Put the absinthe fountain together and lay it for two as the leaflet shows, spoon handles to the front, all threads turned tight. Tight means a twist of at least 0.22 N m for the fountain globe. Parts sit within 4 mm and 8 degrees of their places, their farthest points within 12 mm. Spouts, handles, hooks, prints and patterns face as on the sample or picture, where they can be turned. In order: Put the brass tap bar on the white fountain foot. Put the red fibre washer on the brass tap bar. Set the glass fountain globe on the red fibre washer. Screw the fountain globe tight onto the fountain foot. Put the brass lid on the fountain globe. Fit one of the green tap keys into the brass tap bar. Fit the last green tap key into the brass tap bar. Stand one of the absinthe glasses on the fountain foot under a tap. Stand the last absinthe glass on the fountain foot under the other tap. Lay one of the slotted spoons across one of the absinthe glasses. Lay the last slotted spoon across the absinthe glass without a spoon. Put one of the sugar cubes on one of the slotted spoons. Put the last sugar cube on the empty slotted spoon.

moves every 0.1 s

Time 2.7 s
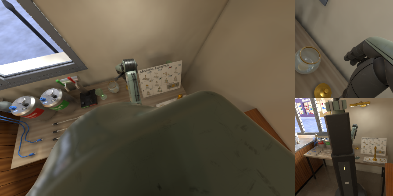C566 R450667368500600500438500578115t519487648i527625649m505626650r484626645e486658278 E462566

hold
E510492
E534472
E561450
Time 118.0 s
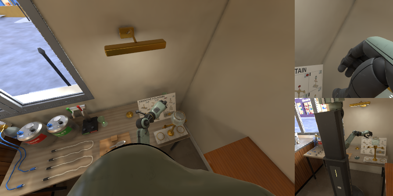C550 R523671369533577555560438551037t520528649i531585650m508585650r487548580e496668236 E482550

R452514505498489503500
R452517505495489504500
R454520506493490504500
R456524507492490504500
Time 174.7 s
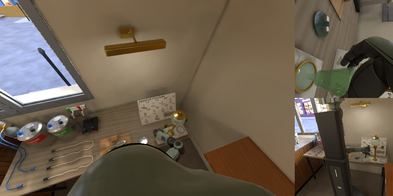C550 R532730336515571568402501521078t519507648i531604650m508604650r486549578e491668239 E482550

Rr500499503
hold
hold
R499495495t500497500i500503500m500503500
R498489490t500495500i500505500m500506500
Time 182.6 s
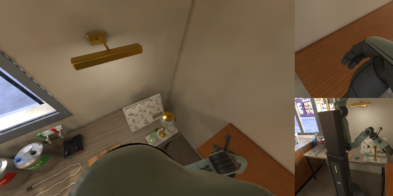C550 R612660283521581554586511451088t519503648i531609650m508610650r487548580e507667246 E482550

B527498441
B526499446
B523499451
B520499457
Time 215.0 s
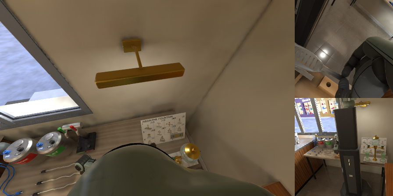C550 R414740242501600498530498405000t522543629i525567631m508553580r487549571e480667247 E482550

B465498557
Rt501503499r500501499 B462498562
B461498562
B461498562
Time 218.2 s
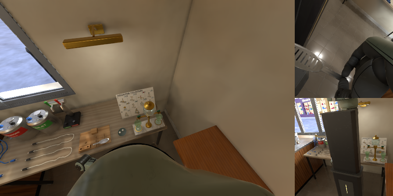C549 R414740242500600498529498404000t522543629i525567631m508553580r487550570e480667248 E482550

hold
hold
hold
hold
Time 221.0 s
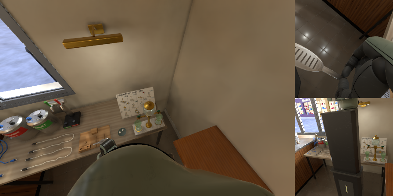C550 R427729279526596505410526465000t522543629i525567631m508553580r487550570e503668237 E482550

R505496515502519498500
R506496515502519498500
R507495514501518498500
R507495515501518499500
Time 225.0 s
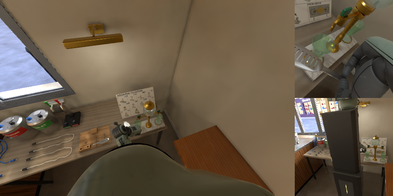C550 R471713328490599496582511557000t523543629i525567631m508553580r487550570e499668238 E482550

R514503507503518497500
R514505507503518497500
R514508506502517497500
R513511506501514498500
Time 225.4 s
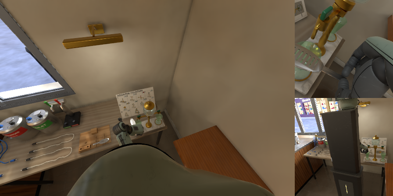C550 R477716332493600502594506533000t522543629i525567631m508553580r487550570e496668242 E482550

R512512505500509498500
R509511504500504499500
R505506502
hold
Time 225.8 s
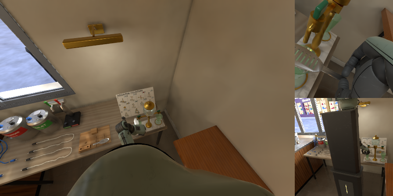C550 R481720333495600503597505524000t522543629i525567631m508553580r487550570e495668244 E482550

hold
hold
R502505502501501500500
R505510503
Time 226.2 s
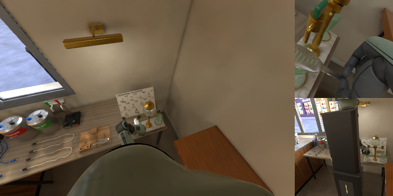C550 R482721334495600503597504524000t522543629i525567631m508553580r487550570e495668244 E482550

R505511502501501500500
R503511501
R502511500
R501508500
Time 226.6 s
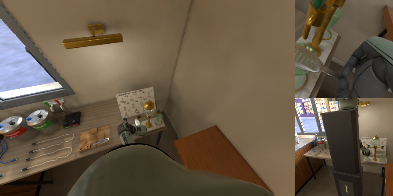C550 R483726334495600504597504523000t522543629i525567631m508553580r487550570e495668243 E482550

R500504500
hold
hold
Rt501503499i500497498
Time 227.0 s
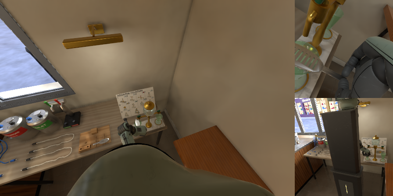C550 R483727334495600504597504523000t522543629i525567631m508553580r487550570e495668243 E482550

Rt500501500i500499500
Rt500499500i500501500
hold
Rt500499500i500501500
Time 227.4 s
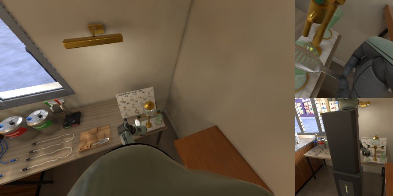C550 R483727334495600504597504523000t522542629i525568631m508553580r487550570e495668243 E482550

Rt500498500i500502500
Rt500496500i500504500
Rt500493500i499508500m500499503r500499503
Rt500493501i499508500m500499506r500499506
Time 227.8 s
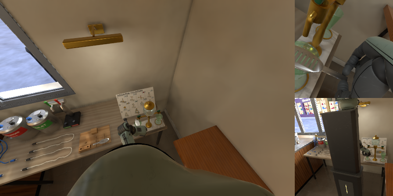C550 R483727334495600504597504523006t522538629i524573631m508553581r487550571e495668243 E482550

Rt500497500m500500507r500499506
Rm500500505r500499505
Rm500500503r500499504
Rm500500502
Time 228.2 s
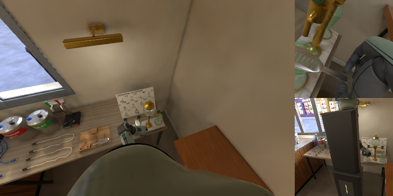C550 R483727334495600504597504523011t522535629i524578631m508552588r487548578e495668243 E482550

hold
Rm500500501
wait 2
R499499500500500498500
R499498500501500497500
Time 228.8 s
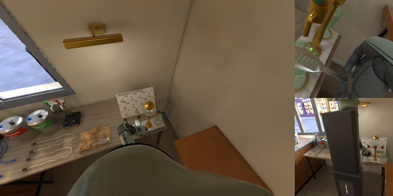C550 R483727334496600504597503523011t522535629i524578631m508552589r487548579e495668244 E482550

R498498500501500497500
R498498500501500497500
hold
R500500500500500499500
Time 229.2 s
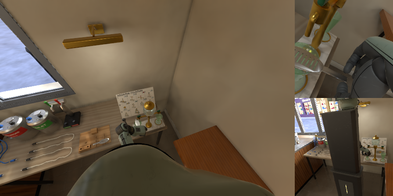C550 R483726335500600506597499523011t522535629i524578631m508552589r487548579e495668244 E482550

hold
hold
Rt500502500i500498500
Rt500505500i500495500
Ri500495500
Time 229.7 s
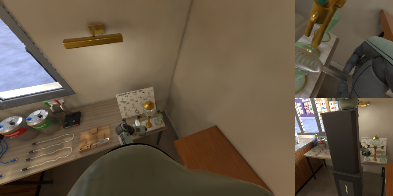C550 R483726334501600506597498523008t522537629i524576631m508552589r487548579e495668244 E482550

Ri501494500
Ri501494500
Rt500501500i501494500
Rt500502500i500494500
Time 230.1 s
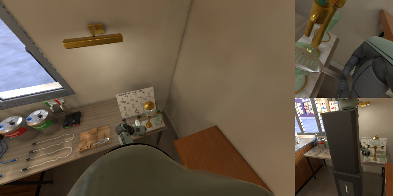C550 R483726334501600506597498523001t522540629i525568631m508552589r487548579e495668244 E482550

Rt500504500i500494500
Rt500505500
Rt500502498i500498498
Rt501504497i501496496m500500497r500501497
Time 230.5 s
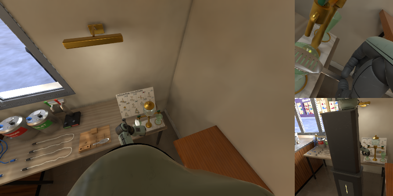C550 R483726334501600506597498523000t522541630i525566632m508552589r487548579e495668244 E482550

Rm500500496r500500496
Rt501505498i501495498m500500496
Rm500500496r500500497
Rm500500496r500500497
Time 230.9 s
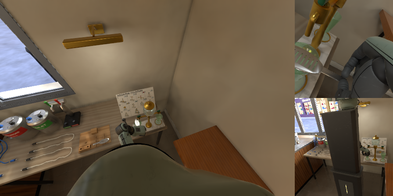C550 R483726334500600506597498523000t522541629i525565631m508552584r487548575e495668244 E482550

hold
Rm500500497r500501497
hold
R501499500499500501500
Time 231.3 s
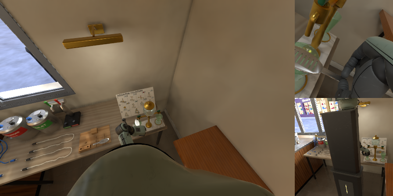C550 R483726334500600506597498523000t522541629i525565631m508553580r487549571e495668244 E482550

R502497501498501501500
R502499501497501501500
R502502501
R501502500499500500500
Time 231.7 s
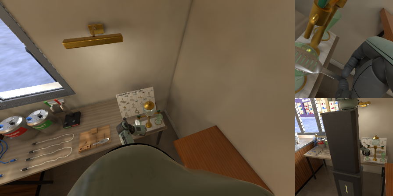C550 R483726335499600502597500522000t522541629i525565632m508552580r487549571e494668245 E482550

hold
hold
hold
R501500500m500500501r500500501
Rm500500502r500500502
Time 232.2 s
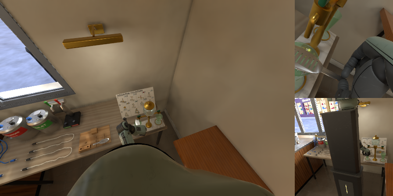C550 R484726335499600502597500522000t522541629i525565632m508552580r487549571e494668245 E482550

R500500500m500500503r500500503
Rm500500503
R500501500r500500502
R500502500
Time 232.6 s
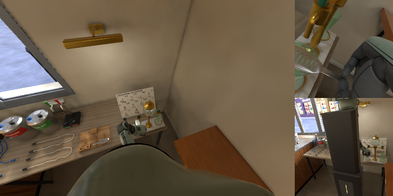C550 R484726335499600502597500522000t522541629i525565632m508552584r487549574e494668245 E482550

hold
hold
hold
Rt500503499i500498499
Rt499500500i500499500
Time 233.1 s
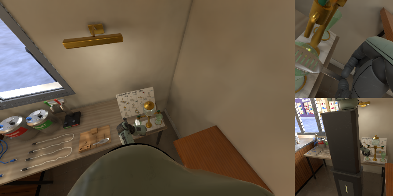C550 R484726335499600502597500522000t522541629i525565632m508552584r487549575e494668245 E482550

Rt500499500i500501500
hold
Rt501498500i500502500
Rt500498500i500502500
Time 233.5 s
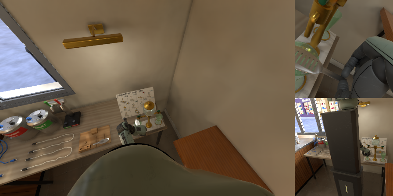C550 R484726335499600502597500522001t522539629i525567632m508552584r487549575e494668245 E482550

Rt500496500i499507500m500500502r500500502
Rt500493501i499510499m500500503r500499503
Rt500494499i499509499m500500504r500499503
Rt500498499m500500503r500499502
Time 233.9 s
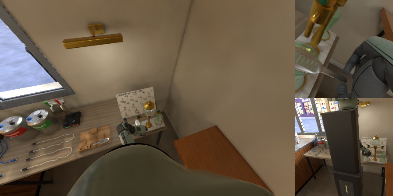C550 R484726335499600502597500522013t522533629i524577631m508552588r487548578e494668245 E482550

Rt500501499m500500502r500500502
Rt500502500
Rm500500501
Rt500501500
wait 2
R498499500500500499500
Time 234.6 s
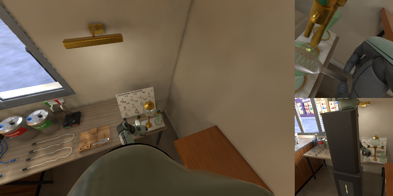C550 R484726335499600502597500522011t522535629i524578631m508552589r487549580e494668245 E482550

R496498499500500498500
hold
hold
hold
Rt500503500i500496500
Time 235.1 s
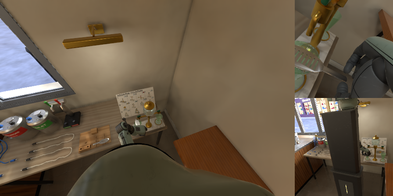C550 R483726334501600502597499522011t522535629i524578631m508552589r487549580e494668246 E482550

Rt500505500i500495500
Rt500504500i500495500
Ri501495500
Rt500501500i501495500
